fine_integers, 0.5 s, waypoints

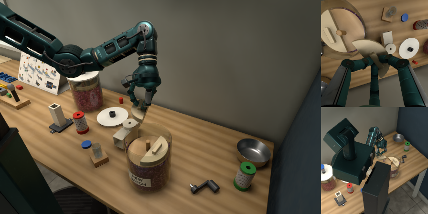R 62 -493 260, 5 17 -98, 96 25 9, 11, tips 0 -11 150, 17 10 152, -9 5 149. Base. Camera -533 -532 671, 81 -3 -58, -4 -100 0
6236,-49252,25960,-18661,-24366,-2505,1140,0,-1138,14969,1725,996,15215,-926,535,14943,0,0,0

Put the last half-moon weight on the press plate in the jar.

-3630,-48581,25068,-22030,-21622,-2665,0,0,-474,14632,-80,-107,14211,151,-52,14252,-23,0,1
